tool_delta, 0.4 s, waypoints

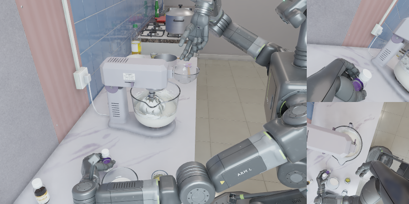R 101 259 775, -51 53 -68, 22 84 49, 59, tips 15 10 124, 23 84 125, 6 84 125, -10 40 66, -21 39 60. L -184 617 605, 49 42 76, 84 0 -54, 33, tips 15 -20 125, 21 -69 126, 4 -67 126, -12 -67 122, -28 -68 109. Camera 666, -1 52 85, 100 1 0

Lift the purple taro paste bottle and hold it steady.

R500500501501500552499t500500500m500499500r500500500l500500500 L501499500500500500481t500499500i500512499m500502500r500502500l500509500
